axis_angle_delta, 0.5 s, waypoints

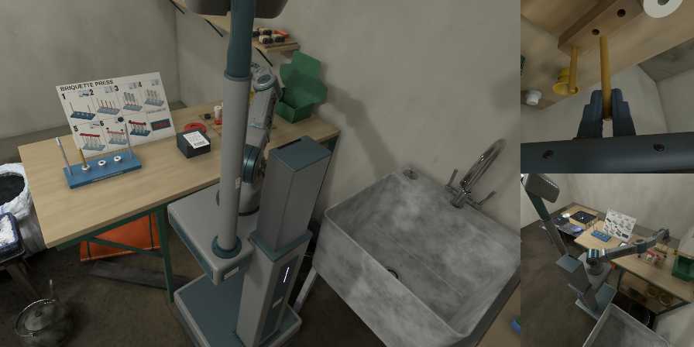R 733 -483 153, 47 -34 -81, 59 81 0, 9. Base. Camera -500 478 866, 54 -54 -65, -63 -77 11

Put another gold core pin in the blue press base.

position: -2.2 18.3 5.8; rotation: 0.00 0.02 1.00 9.5; gripper: 0.0
base: 0.0 0.0 0.0
